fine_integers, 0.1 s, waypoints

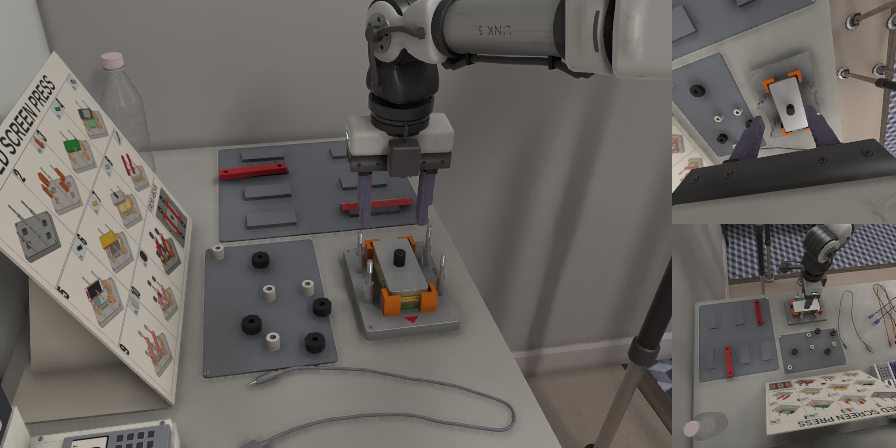R 610 90 857, 0 0 -100, -98 -18 0, 57. Base. Camera 619 706 1268, 8 -82 -57, -100 -10 0
61002,9006,85741,-24107,20092,-37,5740,0,0,0

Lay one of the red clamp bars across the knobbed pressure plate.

64329,5239,86892,-21875,22524,94,3487,3,-3,2
